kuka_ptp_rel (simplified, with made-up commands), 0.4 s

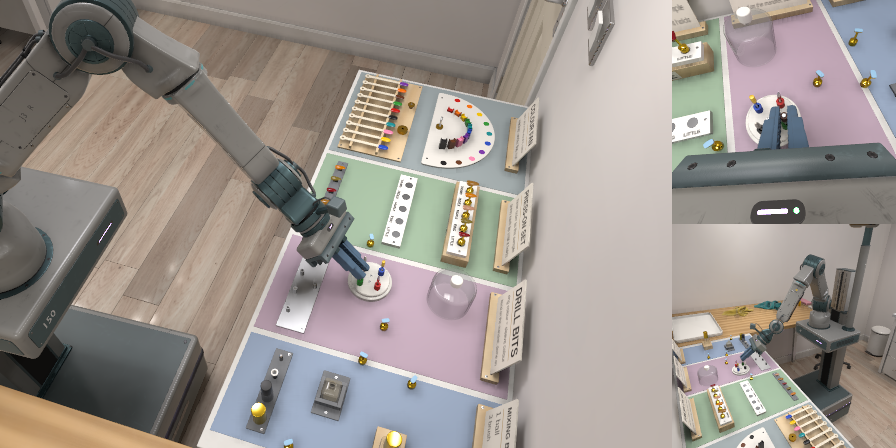R joints -35 42 -17 107 -116 19 -31, 685 146 60, 74 -16 -65, -21 -98 0, 8. Torso joints 484. Base. Camera 720 -396 877, -10 61 -79, 97 23 6

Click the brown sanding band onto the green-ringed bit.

PTP_REL {A1 -0.98, A2 -1.49, A3 -1.36, A4 0.51, A5 2.35, A6 -1.15, A7 -2.25}
GRIP(19.6)
